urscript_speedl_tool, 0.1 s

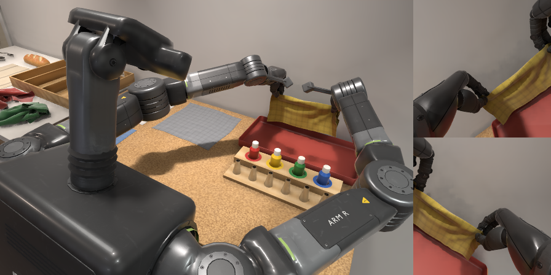R 428 430 816, 19 90 39, 40 -44 80, 0, tips 20 42 123, 23 56 126, 5 46 125, -10 43 56, -22 42 51. L 263 431 923, 27 90 35, -56 44 -70, 0, tips 15 -41 123, 25 -51 126, 6 -54 124, -10 -43 56, -22 -41 51. Base. Camera 1380, 2 56 83, 100 -3 0

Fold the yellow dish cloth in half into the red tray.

speedl(in_tool([0.000, 0.000, 0.000, 0.00, 0.00, 0.00]), a=5) # right
rq_move(255) # right
set_thumb([0.000, 0.000, 0.000]) # right
set_index([0.000, 0.000, 0.000]) # right
set_middle([0.000, 0.000, 0.000]) # right
set_ring([0.000, 0.000, 0.000]) # right
set_little([0.000, 0.000, 0.000]) # right
speedl(in_tool([0.000, 0.000, 0.000, 0.00, 0.00, 0.00]), a=5) # left
rq_move(255) # left
set_thumb([0.000, 0.000, 0.000]) # left
set_index([0.000, 0.000, 0.000]) # left
set_middle([0.000, 0.000, 0.000]) # left
set_ring([0.000, 0.000, 0.000]) # left
set_little([0.000, 0.000, 0.000]) # left
set_base([0.000, 0.000, 0.00])
